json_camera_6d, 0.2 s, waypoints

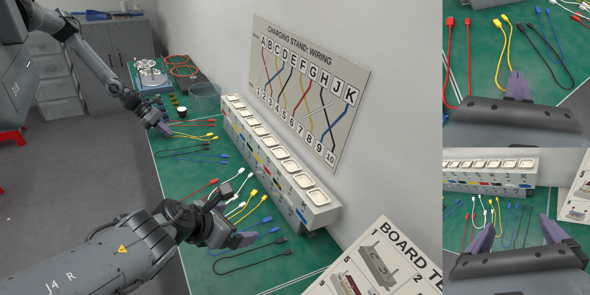R 32 171 622, 58 20 79, 65 47 -59, 94. L -232 -62 1203, 72 66 21, -32 58 -75, 1. Base. Camera 713, 1 -79 -61
{"right": {"position": [0.032, 0.171, 0.622], "rotation": [0.490, -0.860, -0.143, 0.652, 0.470, -0.595], "gripper": 0.094}, "left": {"position": [-0.232, -0.062, 1.203], "rotation": [0.615, -0.470, -0.633, -0.321, 0.584, -0.745], "gripper": 0.001}, "base": [0.000, 0.000, 0.000]}

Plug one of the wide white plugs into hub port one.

{"right": {"position": [0.032, 0.172, 0.622], "rotation": [0.491, -0.859, -0.145, 0.650, 0.472, -0.596], "gripper": 0.094}, "left": {"position": [-0.297, -0.075, 1.218], "rotation": [0.622, -0.483, -0.617, -0.289, 0.590, -0.754], "gripper": 0.000}, "base": [0.000, 0.000, 0.000]}
